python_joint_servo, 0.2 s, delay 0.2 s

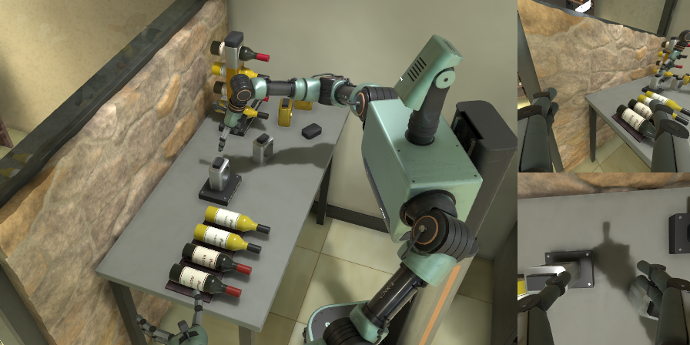R joints 8 62 100 56 -90 126, 488 -522 160, 23 -10 -97, -46 -89 -2, 94, tips 0 -56 145, 12 55 147, -12 55 147. L joints 35 19 61 97 -76 10, 679 191 233, 41 -90 -12, -91 -41 0, 126, tips 0 75 145, 12 -74 147, -12 -74 147. Torso joints 690. Base. Camera 539 863 1327, -8 -71 -70, -99 12 0
right.servo_j([0.131, 1.082, 1.747, 0.969, -1.563, 2.196])
right.gripper.move(0.094)
right.move_thumb(0.000, -0.056, 0.145)
right.move_index(0.012, 0.055, 0.147)
right.move_middle(-0.012, 0.055, 0.147)
left.servo_j([0.617, 0.337, 1.064, 1.685, -1.329, 0.170])
left.gripper.move(0.126)
left.move_thumb(0.000, 0.075, 0.145)
left.move_index(0.012, -0.074, 0.147)
left.move_middle(-0.012, -0.074, 0.147)
torso.move(0.690)
base.move(0.000, 0.000, 0.000)

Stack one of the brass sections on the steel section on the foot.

right.servo_j([0.120, 1.097, 1.751, 0.981, -1.551, 2.202])
right.gripper.move(0.095)
right.move_thumb(0.000, -0.057, 0.145)
right.move_middle(-0.012, 0.056, 0.147)
left.servo_j([0.610, 0.338, 1.081, 1.685, -1.326, 0.178])
base.move(0.011, 0.020, -0.094)
